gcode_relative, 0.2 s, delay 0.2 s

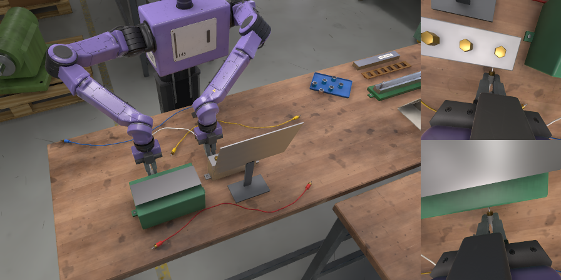R 480 -359 62, 17 -2 -98, -11 -99 0, 12. L 505 -128 63, 18 -2 -98, -11 -99 0, 12. Base. Camera 1216 -493 1069, -58 30 -76, 47 89 -1

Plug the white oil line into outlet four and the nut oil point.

T1 G91 G1 X1.7 Y-0.4 Z-0.1 A-0.1 B-0.6 C0.0 S0.0
T2 G91 G1 X2.4 Y-0.2 Z-0.1 A0.0 B0.0 C0.0 S0.0
